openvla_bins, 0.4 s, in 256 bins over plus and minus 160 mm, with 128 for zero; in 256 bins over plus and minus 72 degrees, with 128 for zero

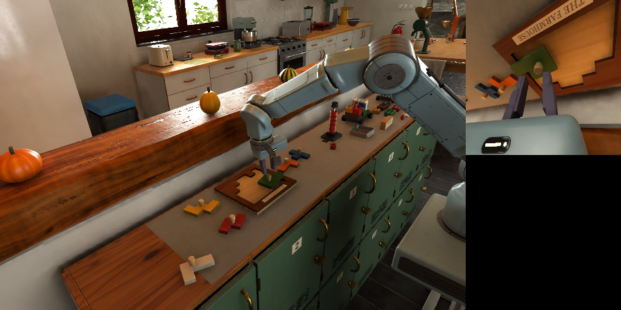R 100 45 907, 16 84 52, -85 39 -36, 25. Camera 541, -6 -88 -47

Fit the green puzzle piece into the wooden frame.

131 142 136 129 128 127 89
